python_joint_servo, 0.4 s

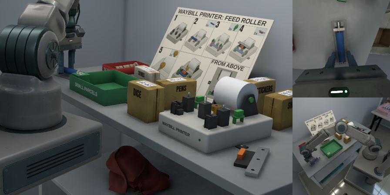R joints -22 56 31 71 -29 61 -30, 556 399 30, -1 0 -100, -100 8 1, 35. Torso joints 478. Base. Camera -580 -784 399, 78 56 -28, 59 -80 5
arm.servo_j([-0.385, 0.975, 0.541, 1.237, -0.505, 1.066, -0.517])
arm.gripper.move(0.035)
torso.move(0.478)
base.move(0.000, 0.000, 0.000)

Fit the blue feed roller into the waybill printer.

arm.gripper.move(0.000)
